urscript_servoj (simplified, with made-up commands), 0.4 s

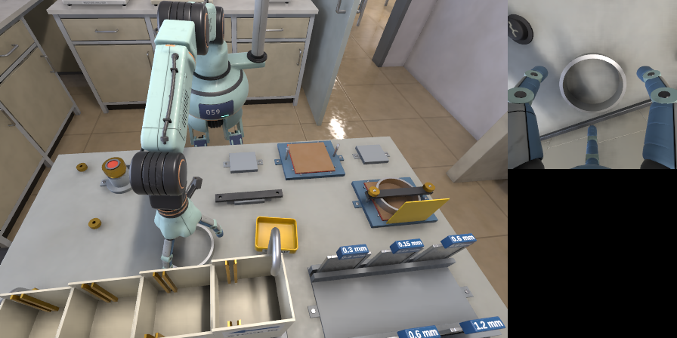R joints 14 57 47 2 68 -41, 642 -158 880, 0 0 -100, 89 46 0, 142, tips 0 -79 147, 68 39 147, -69 39 146. Torso joints 263. Base. Camera 929 -84 1457, -62 18 -76, 24 97 4
servoj([0.2364, 0.9959, 0.8235, 0.0423, 1.1790, -0.7240])
rq_move(0)
set_thumb([0.000, -0.079, 0.147])
set_index([0.068, 0.039, 0.147])
set_middle([-0.069, 0.039, 0.146])
set_torso([0.263])
set_base([0.000, 0.000, 0.0000])

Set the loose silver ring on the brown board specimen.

servoj([0.2352, 1.0584, 0.7928, 0.0426, 1.1474, -0.7241])
set_index([0.068, 0.039, 0.146])
